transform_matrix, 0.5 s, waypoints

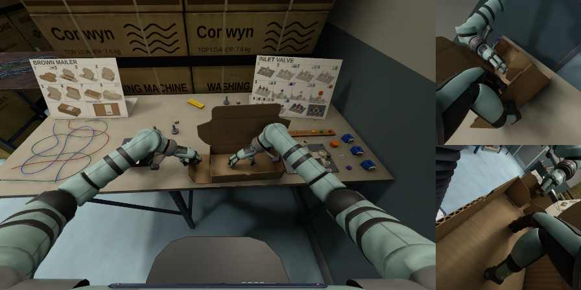R 456 -104 893, 1 3 -100, -9 100 2, 81, tips 14 -6 102, 18 89 104, 4 90 105. L 438 100 924, 3 -20 -98, -9 97 -20, 3, tips 14 -26 89, 17 -47 87, 5 -37 60. Base. Head 0 49. Camera 83 0 1482, 64 0 -77, 0 -100 0
right matrix: -0.996 -0.086 0.014 0.456 -0.085 0.996 0.026 -0.104 -0.016 0.025 -1.000 0.893; gripper: 0.081; thumb: 0.014 -0.006 0.102; index: 0.018 0.089 0.104; middle: 0.004 0.090 0.105
left matrix: -0.995 -0.091 0.031 0.438 -0.096 0.975 -0.202 0.100 -0.012 -0.204 -0.979 0.924; gripper: 0.003; thumb: 0.014 -0.026 0.089; index: 0.017 -0.047 0.087; middle: 0.005 -0.037 0.060
base: 0.000 0.000 0.000
head: 0.000 0.852

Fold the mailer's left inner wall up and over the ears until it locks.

right matrix: -0.996 -0.087 0.006 0.456 -0.087 0.996 -0.008 -0.105 -0.005 -0.008 -1.000 0.881; index: 0.018 0.090 0.104; middle: 0.003 0.090 0.107
left matrix: -0.995 -0.091 0.030 0.440 -0.095 0.974 -0.206 0.098 -0.010 -0.208 -0.978 0.923; gripper: 0.000; thumb: 0.016 -0.043 0.082; index: 0.017 -0.039 0.085; middle: 0.005 -0.038 0.057
